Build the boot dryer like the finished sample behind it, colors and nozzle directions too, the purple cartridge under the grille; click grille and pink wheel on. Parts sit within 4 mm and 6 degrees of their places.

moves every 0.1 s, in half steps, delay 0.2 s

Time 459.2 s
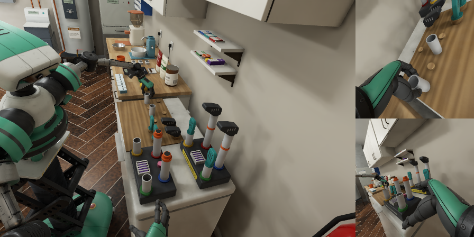C537 R490670334467545583573456553096t515488623i521606624m504606625r487607622l472604602e412658305 L466696573499600500407499536032t515477624i525430625m505430625r490460562l479460556e381624536

L500458498t501492498i498507499m501505499l500500498
L502428488t501492499i499506499m500504499r500499497l500499498
L504408471500502500500t501489498i499507499m500505499l500499498
L510398444500504500500t502484497i499508498m500507498
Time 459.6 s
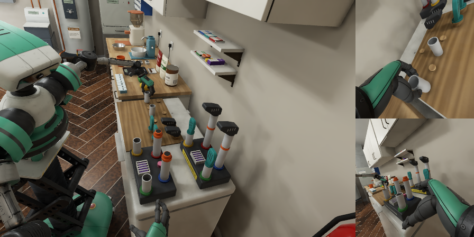C537 R490670334467545583573456553096t515488623i521606624m504606625r487607622l472604602e412658305 L466692573499600500407499536034t515479624i524430625m506431625r490460559l479460554e380623537

L516400417500506500500t502483496i499509498r500499499l500499499
L522412398500508500500t502482496m500508498l500499499
L524422387498508500500t502480496i498510498r500499499
L527432381498506500500t502478495i498511497m499510497r500499499
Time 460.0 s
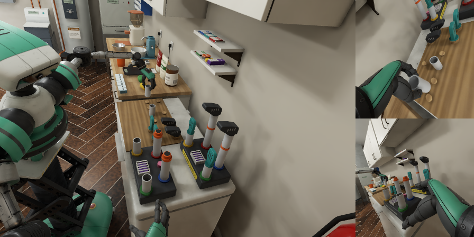C537 R490670334467545583573456553096t515488623i521606624m504606625r487607622l472604602e412658305 L468670560499600501408499539034t515479624i524430626m506431625r490459557l478459552e373617537

L527440379498506500500
L526448375498508500500t502481495m500509497r499499499
L526452373498508500500t501483496i499510498m500508497
L528454371500508500500t501484497i499509498
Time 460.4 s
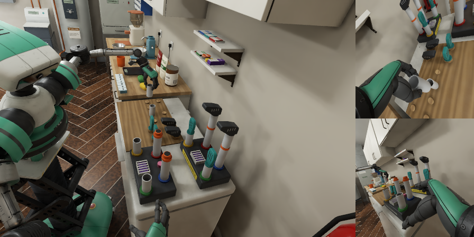C537 R490670334467545583573456553096t515488623i521606624m504606625r487607622l472604602e412658305 L474657536499600501410499544033t515479624i524430625m506431625r490458556l478458551e371615537

L530458370500508500500m500507498r500499500
L530462370498508500500t501485497
L528466369498508500500i498508498
L528468369498508498500t501485497m500506498e584530482
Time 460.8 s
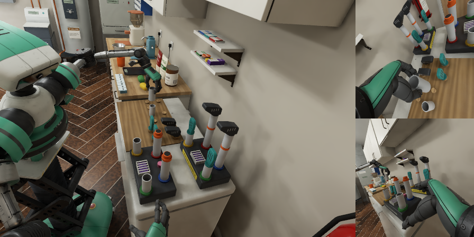C537 R490670334467545583573456553096t515488623i521606624m504606625r487607622l472604602e412658305 L480648509499600501413499549033t515479624i524430626m506431625r490457556l478458551e379618537

L527470367500508498500t501486497e593522472
L529470366500508500500e598518464
L529474366498510500500t501485497
L529476366498508500500t501484496
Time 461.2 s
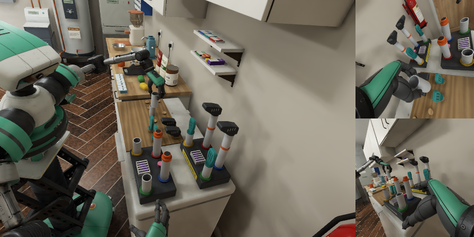C537 R490670334467545583573456553096t515488623i521606624m504606625r487607622l472604602e412658305 L486641482499600501416499554034t515479624i523430625m506431625r490457556l478458551e396625533

L527480367500508500500t501483496i499509498m500507498
L527480367500508498500
L529482364500508498500t501481496i499510498m500508497
L529484364500508500500e579484414
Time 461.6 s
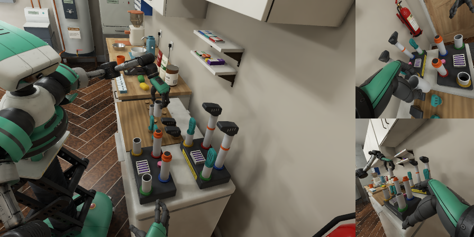C537 R490670334467545583573456553096t515488623i521606624m504606625r487607622l472604602e412658305 L492637454499600500419499559033t515479624i524430625m506431625r490457556l478458551e417627522

L529486364498506500500e570482409
L529490366498506498500t501482496e561478406
L527494367500506498500
L528498369500506498500t501484497i499509498m500507498
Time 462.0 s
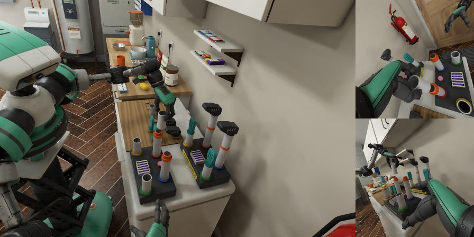C537 R490670334467545583573456553096t515488623i521606624m504606625r487607622l472604602e412658305 L498634427498600500422498563033t515479624i524430626m506431625r490457556l478458551e434625504

L526504375498506498500
L522516402t501485497
L515522433i498508498
L508522471t501486497m500506498
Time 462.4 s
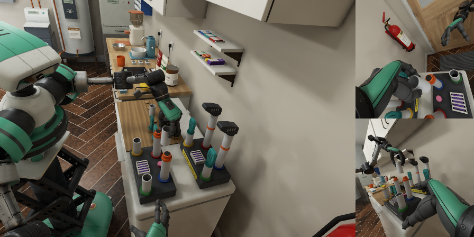C537 R490670334467545583573456553096t515488623i521606624m504606625r487607622l472604602e412659305 L504634400499600500425499566033t515479624i524430626m506431625r490457556l478458551e444621483

L503514492
L500508502
L500504502t501484497m500507498
Lt501483497i499509498
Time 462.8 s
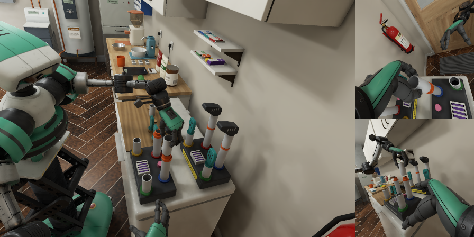C537 R490670334467545583573456553096t515488623i521606624m504606625r487607622l472604602e412658305 L505638394499600500425499566034t515479624i523430626m506431625r490457556l478458551e445622475

Lt501483496
Lt501484497
Lt501485497
Lt501486497i499508498
L502502500502500500500m500506498
L504506499504500499500
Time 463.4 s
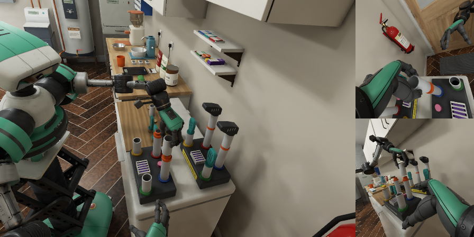C537 R490670334467545583573456553096t515488623i521606624m504606625r487607622l472604602e412659305 L505638394499600500425500566034t515479624i523430626m506431625r490457556l478458551e445622476

L502510498
L500510500t501484497
L500510500
L500510502
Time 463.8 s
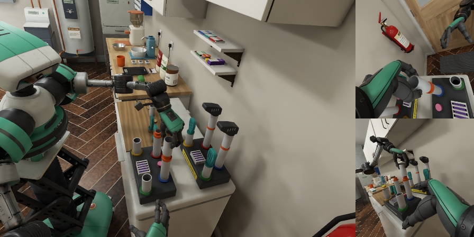C537 R490670334467545583573456553096t515488623i521606624m504606625r487607622l472604602e412659305 L506640394499600502425499566034t515479624i524430625m506431625r490457556l478458551e445622475

L500510500
L498510500
L498510500
L500512500
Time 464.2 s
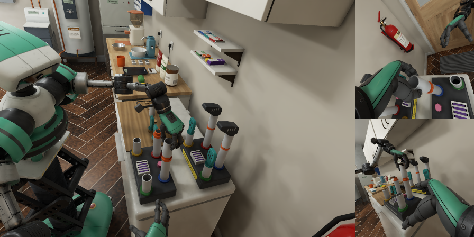C537 R490670334467545583573456553096t515488623i521606624m504606625r487607622l472604602e412659305 L506642394500600501425499566034t515479624i524430625m506431625r490457556l478458551e445624475

L500510500
L500510500
hold
hold
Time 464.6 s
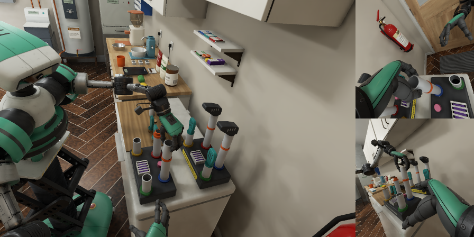C537 R490670334467545583573456553096t515488623i521606624m504606625r487607622l472604602e412659305 L506644394499600501425499566034t515479624i524430625m506431625r490457556l478458551e445625476

Lt501489498i499506499m500505499
L500500500t500496500i500502500m500502500
L500498500t500501500i500499500m500499500
L500496500t500501500i500499500m500499500
L500488500t500501500i500498500m500498500
L498478500t500502500i500497500m500497500
L498466500t500505500i500494500m500493500r500501501l500501501
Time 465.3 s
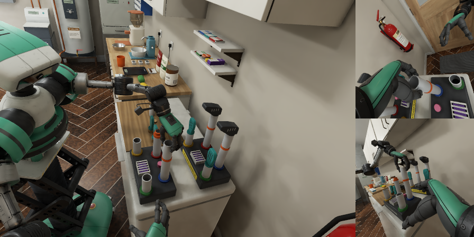C537 R490670334467545583573456553096t515488623i521606624m504606625r487607622l472604602e412659305 L506644394499600501425499566036t515481625i524429626m506430626r490457556l478458551e445625476

L499458504t500509500i500489500m500488500r500500503l500500503
L495450523t500510500i500488500m500488500r500501504l500501503e496472515
L491448550500498500500t500506500r500503505l501502506
L483466589r500502506
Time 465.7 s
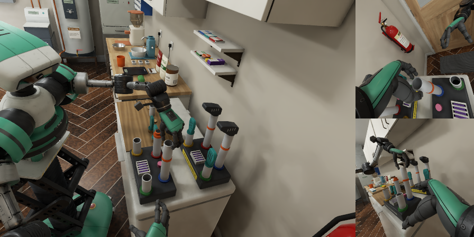C537 R490670334467545583573456553096t515488623i521606624m504606625r487607622l472604602e412659305 L506638394500600501425499566049t515486625i524422626m506423626r490457557l478459552e445622475

L477490621500496500500l500500503
L473512637500496500500m500499500r500500502l500500502
L474522639500496500500r500500502
L473532637500496502500e437526608
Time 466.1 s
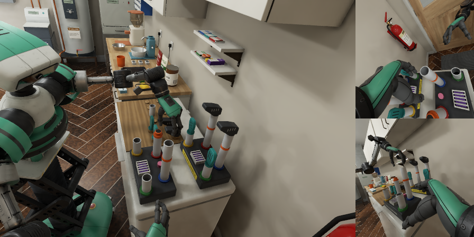C537 R490670333467545583573456553096t515488623i521606624m504606625r487607622l472604602e412658305 L503631410500600501424499565063t514492625i524414626m506415626r490460564l478461558e442621488

L475536635500496502500l501500501
L475542633500494502500
L474544631
L474546631500496502500
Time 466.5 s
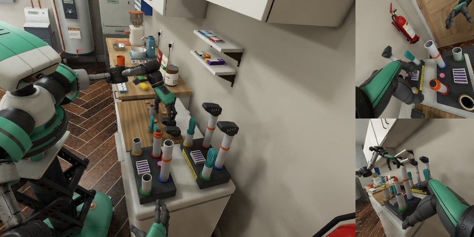C537 R490670334467545583573456553096t515488623i521606624m504606625r487607622l472604602e412658305 L497637438500600501422500562063t514492625i524414626m506414626r490460566l478461559e429627510

L474548631500496502500
L474550629500494502500
L476550629500494500500
L476552627502496500500
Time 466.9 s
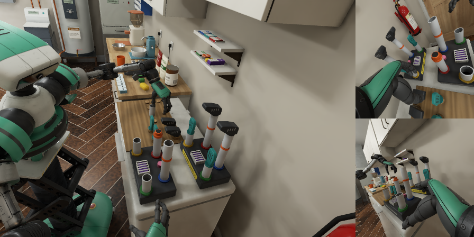C537 R490670334467545583573456553096t515488623i521606624m504606625r487607622l472604602e412658305 L492647465500600500420500560063t514492625i524414626m506414626r490460566l479461560e411630526

L476556627502496500500
L475558625500494502500
L477558624
L477562622500496500500
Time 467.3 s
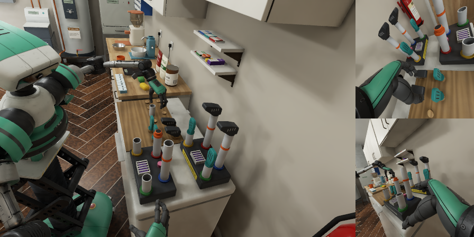C537 R490670334467545583573456553096t515488623i521606624m504606625r487607622l472604602e412658305 L487658491500600501418500557063t514492625i524414626m506414626r490460566l479461560e391626534

L477564622500496500500
L477568619500496500500
L479568608500496500500
L484564583
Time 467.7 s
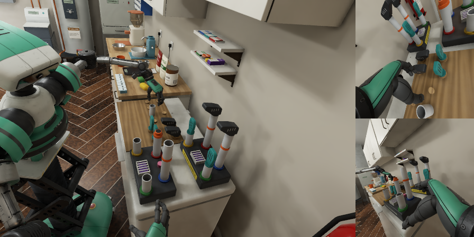C537 R490670334467545583573456553096t515488623i521606624m504606625r487607622l472604602e412658305 L482670517500600500416500554063t514492625i524414626m506414626r490460566l479461560e380620537

L490554554
L495536525
L499518506
L500506498
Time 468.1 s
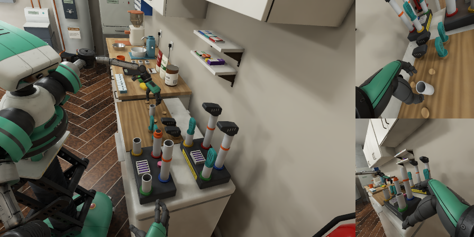C537 R490670334467545583573456553096t515488623i521606624m504606625r487607622l472604602e412658305 L478683534500600500415500552063t514492625i524414626m506414626r490460566l479461560e379620537

L500502498
hold
hold
hold
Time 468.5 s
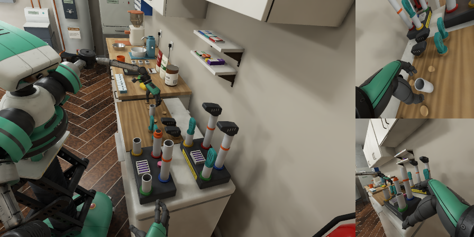C537 R490670334467545583573456553096t515488623i521606624m504606625r487607622l472604602e412658305 L478686535500600500415500552063t514492625i524414626m506414626r490460566l479461560e379620537

L500514500t501496500i500504500m500506500
L498526498500498500500t501490500i500510500m500511500
L498536498t500490500i500511500m500512500
L500536500t500490500i500512500m500511500
L500530500t500491500i500506500m500506500
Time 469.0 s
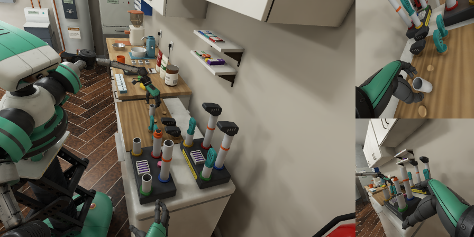C537 R490670334467545583573456553096t515488623i521606624m504606625r487607622l472604602e412658305 L478689535500600500414500552050t515486625i524421626m506422626r490460566l479461560e379621537

L500520500t500497500i500505500m500504500
L500510500t500494498i499505499m500505498
Lt502477493i498513496m500514495r500500498l500500498
Lt504463486i498519494m500519492r500500497
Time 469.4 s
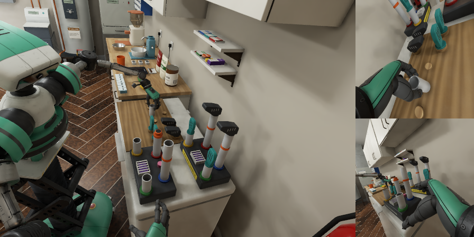C537 R490670334467545583573456553096t515488623i521606624m504606625r487607622l472604602e412658305 L478694535500600500414500552036t515479625i524429626m506428626r490460566l479461560e380622536

Lt503465487i498517495l501500497
Lt502473492i499513497m499514495r500500497
Lt501480495i499510498m499512497r500500497l501499497
L498498500t501482495i499509498m499510497
L498482502t501483496i499508498m500509497r500500497l500500498
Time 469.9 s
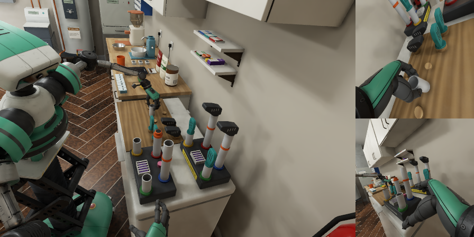C537 R490670334467545583573456553096t515488623i521606624m504606625r487607622l472604602e412658305 L478695535500600500414500552032t515477624i524431625m507430625r490460563l479461557e381623536

L500460498t500488498i499506499m500507498l500500498
L503434481500502500500t500492498i499504499r500499497l500500498
L504420457i499503499m500506498r500499497l500499498
L508414430500504500500l500499498
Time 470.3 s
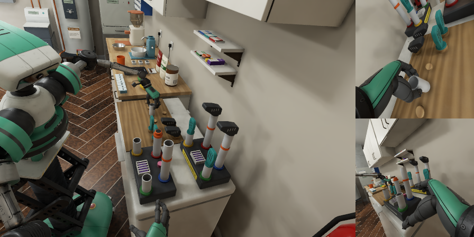C537 R491670334467545583573456553096t515488623i521606624m504606625r487607622l472604602e412658305 L478692535500600500414500552033t515478624i524431625m506429625r490460560l479460554e380621537

L513414407500504500500t501486497i499505499m500507498r500499499
L515420395500506500500t501479495i499509498m500510497l500499499
L517424391500506500500t502475493i499511497m500512495r500498499
L516430387500506500500t502474493i499512497m500513495
